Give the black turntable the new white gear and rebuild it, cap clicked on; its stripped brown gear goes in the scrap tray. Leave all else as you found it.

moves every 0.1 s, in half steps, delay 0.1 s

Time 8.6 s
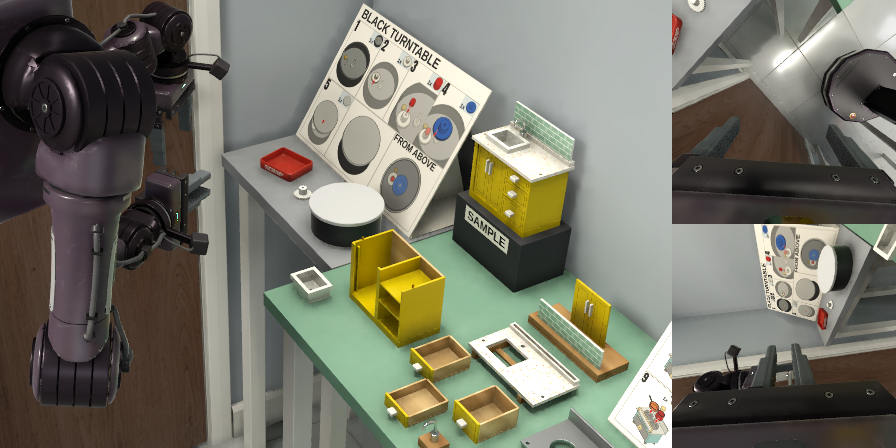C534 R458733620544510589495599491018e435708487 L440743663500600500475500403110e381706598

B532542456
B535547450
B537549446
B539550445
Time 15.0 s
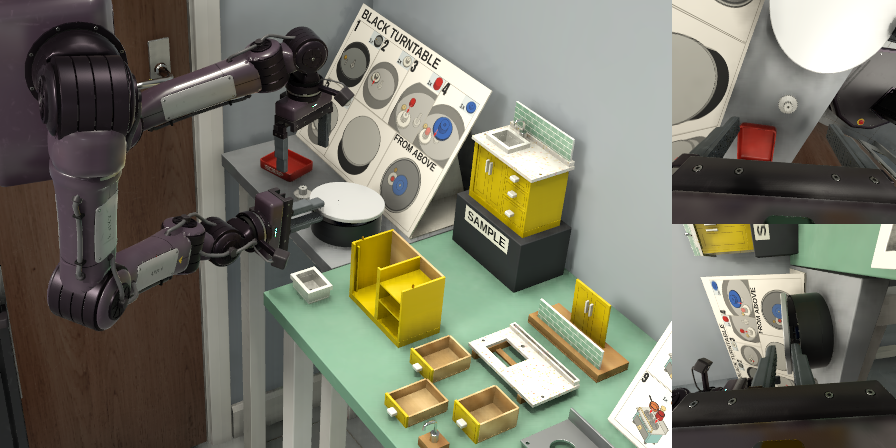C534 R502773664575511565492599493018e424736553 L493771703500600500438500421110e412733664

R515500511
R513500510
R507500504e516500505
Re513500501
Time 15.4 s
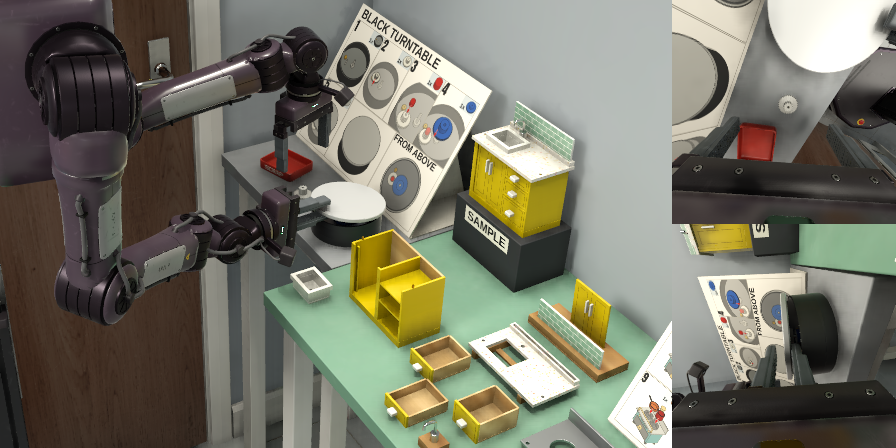C534 R505774666575511565491599493018e427736556 L493771703500600500438500421110e412733664

hold
R497498498500498500482
hold
hold
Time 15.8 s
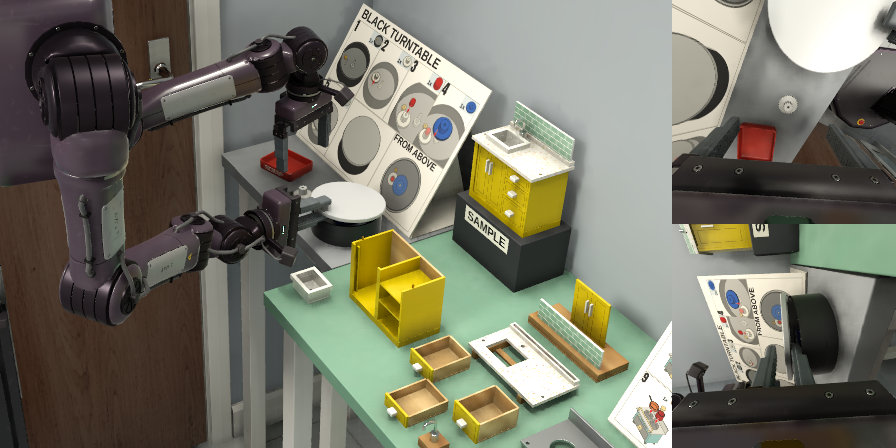C534 R505774666575511565492599493018e427736555 L493771703500600500438500421110e412733664

hold
hold
hold
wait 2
R499484497
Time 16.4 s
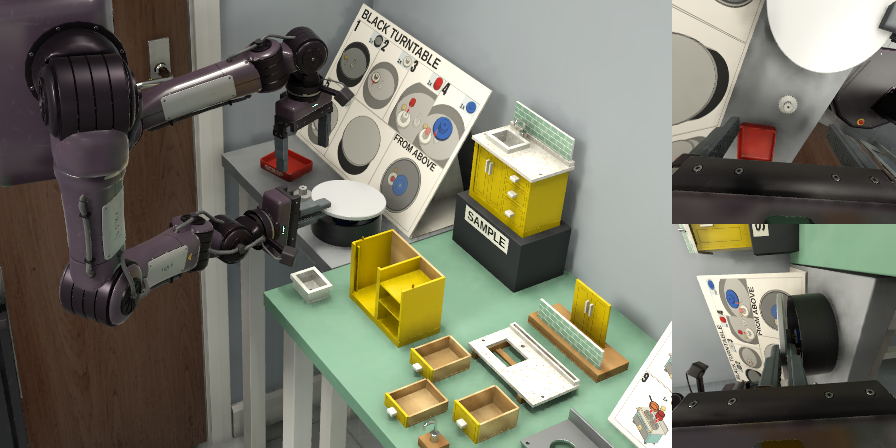C534 R505774666575511565491599493007e427736555 L493771703500600500438500421110e412733664

R500468493
R499450478
R499432462
R500420449
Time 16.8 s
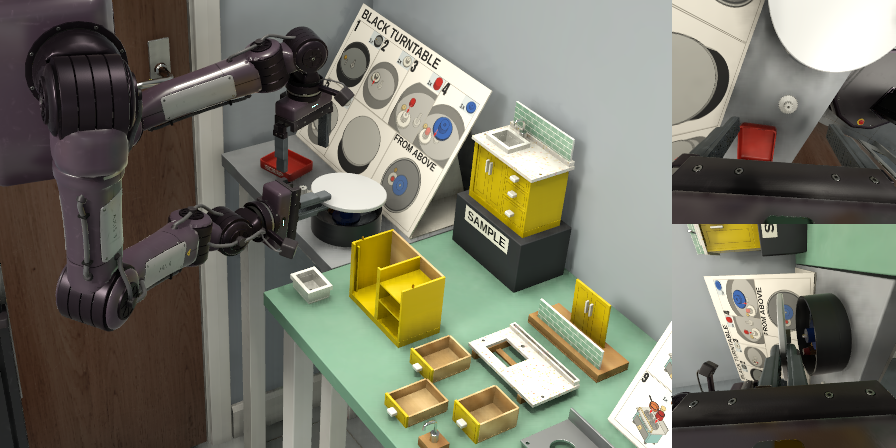C534 R505768664575512565491599492007e426736551 L493771703500600500438500421110e412733664

R501418436
R501430419
R500450408e497482413 L500498496500500500460
R501470399e500474408 L510498483500500500460
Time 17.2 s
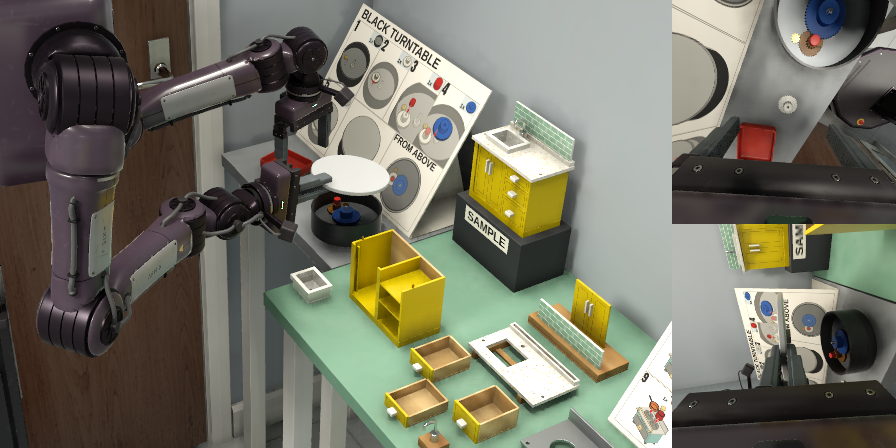C534 R505751650575512565491599492007e423735535 L493771703500600500438500421110e412733664

R501486394e499466407 L523500465500500500460
R502496393e499456407 L536500447
R503498395501502498500e499450414 L546500432
R501498415e501454431 L549500427501498498460
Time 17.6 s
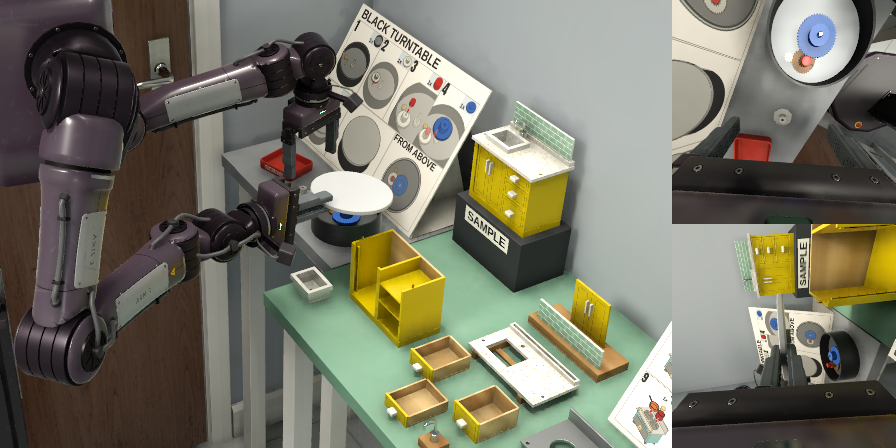C534 R505747624575511565491599492007e423724509 L499771694500600500439500421096e416732663

R500498437 L549500427501498498460
R499498467 L547502430500500500462
L543506437
R500498500 L529516459
